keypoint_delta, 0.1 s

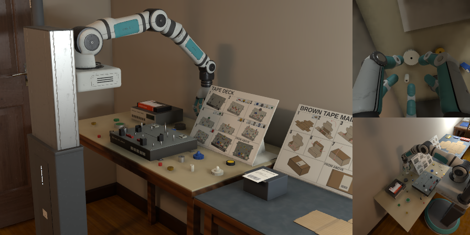R 157 591 2236, 0 100 0, -90 0 44, 57, tips 0 -37 147, 34 -11 146, 22 30 146, -21 30 147, -34 -11 147. Base. Camera 1484, 0 26 96, 100 0 0

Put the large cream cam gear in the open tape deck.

R499515499504500498496500502t500500500i500500500m500500500r501499500l500500500 B500500500
